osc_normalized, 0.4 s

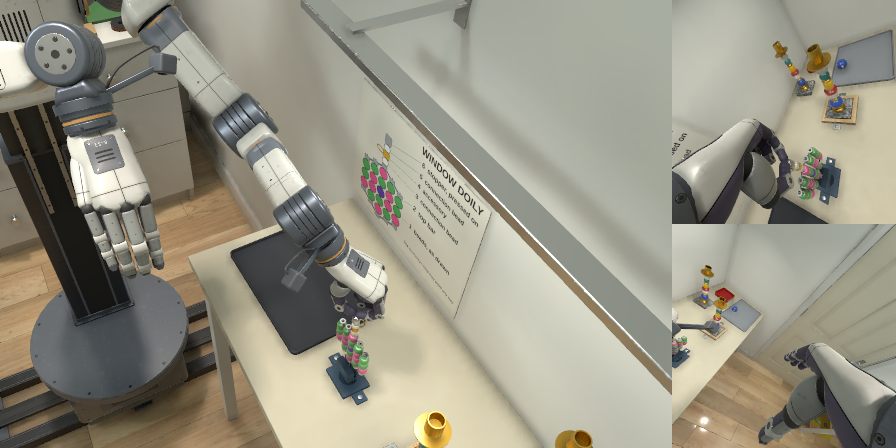R 618 91 494, 0 0 -100, 100 0 0, 96, tips 15 -12 123, 21 106 124, 4 106 125, -13 107 122, -28 104 102. L 700 388 215, 0 0 -100, -70 -71 0, 0, tips 18 -38 107, 20 -52 108, 6 -44 74, -10 -40 66, -21 -39 59. Camera 1181 33 1095, -57 35 -74, 47 88 6

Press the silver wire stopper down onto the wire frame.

[0.000, 0.000, 0.000, 0.000, 0.000, 0.000, -1.00, 0.000, 0.000, 0.000, 0.000, 0.000, 0.000, 0.000, 0.000, 0.000, 0.000, 0.000, 0.000, 0.000, 0.000, 0.000, 0.000, 0.000, -0.027, 0.000, 0.000, 0.000, 1.00, -0.001, -0.015, -0.009, -0.001, 0.013, -0.009, -0.001, -0.001, -0.007, 0.000, 0.000, 0.000, -0.002, 0.000, -0.007]
